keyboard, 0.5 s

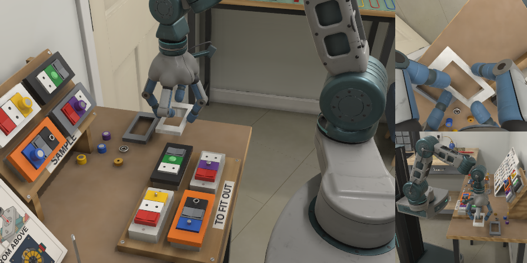R -51 536 823, 0 100 1, -24 1 -97, 48, tips 0 -33 129, 37 0 159, 0 34 127, -37 0 159. Base. Camera 1453, 0 58 81, 100 0 0

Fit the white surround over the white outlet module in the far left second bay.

> a12 r13 s112 l2
